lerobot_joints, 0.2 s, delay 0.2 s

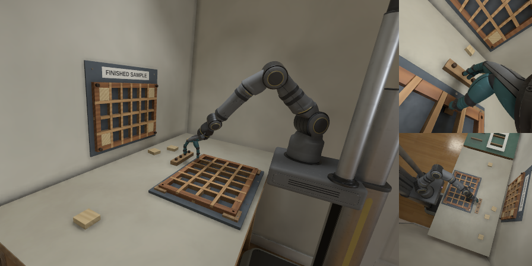R joints -36 43 -27 105 -22 4 54, 555 87 865, 0 0 -100, 98 -20 0, 68, tips 12 -1 104, 20 80 106, 6 79 106. Torso joints 581. Base. Camera 151 922 1236, 39 -88 -27, -90 -43 9
{"j1.pos": -36.2, "j2.pos": 42.6, "j3.pos": -26.6, "j4.pos": 104.9, "j5.pos": -22.1, "j6.pos": 3.8, "j7.pos": 54.4, "grip.pos": 85, "thumb_x.pos": 12.4, "thumb_y.pos": -1.5, "thumb_z.pos": 104.5, "index_x.pos": 19.8, "index_y.pos": 79.9, "index_z.pos": 105.6, "middle_x.pos": 5.6, "middle_y.pos": 79.2, "middle_z.pos": 105.6, "t1.pos": 581.3, "forward.pos": 0.0, "left.pos": 0.0, "turn_left.pos": 0.0}

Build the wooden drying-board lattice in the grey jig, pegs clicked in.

{"j1.pos": -36.4, "j2.pos": 42.4, "j3.pos": -26.7, "j4.pos": 105.1, "j5.pos": -22.1, "j6.pos": 3.8, "j7.pos": 54.5, "grip.pos": 85, "thumb_x.pos": 12.5, "thumb_y.pos": -1.4, "thumb_z.pos": 104.5, "index_x.pos": 19.8, "index_y.pos": 80.6, "index_z.pos": 105.4, "middle_x.pos": 5.5, "middle_y.pos": 79.4, "middle_z.pos": 105.6, "t1.pos": 581.3, "forward.pos": 103.6, "left.pos": -13.8, "turn_left.pos": 0.0}
